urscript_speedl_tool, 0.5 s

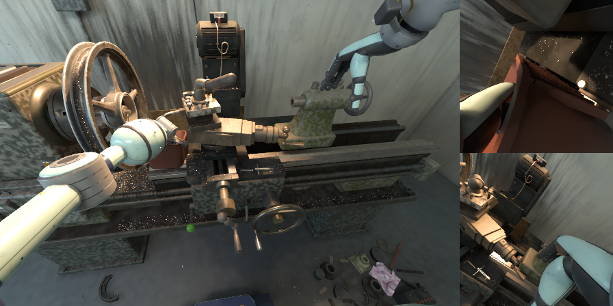R 258 169 404, 0 100 0, -13 0 99, 96, tips 15 -12 123, 21 106 124, 4 106 125, -13 107 122. L -286 532 603, -41 90 -11, -4 -14 -99, 24, tips 15 -28 124, 21 -70 126, 4 -65 124, -12 -61 122. Camera 518, 0 66 75, 100 0 0

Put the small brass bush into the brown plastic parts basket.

speedl(in_tool([0.000, 0.000, 0.000, 0.00, 0.00, 0.00]), a=5) # right
rq_move(0) # right
set_thumb([0.000, 0.000, 0.000]) # right
set_index([0.000, 0.000, 0.000]) # right
set_middle([0.000, 0.000, 0.000]) # right
set_ring([0.000, 0.000, 0.000]) # right
speedl(in_tool([0.001, 0.002, -0.001, 0.00, 0.00, 0.00]), a=5) # left
rq_move(158) # left
set_thumb([0.000, 0.015, 0.000]) # left
set_index([0.000, -0.015, -0.002]) # left
set_middle([0.000, -0.015, 0.000]) # left
set_ring([0.000, -0.019, 0.000]) # left
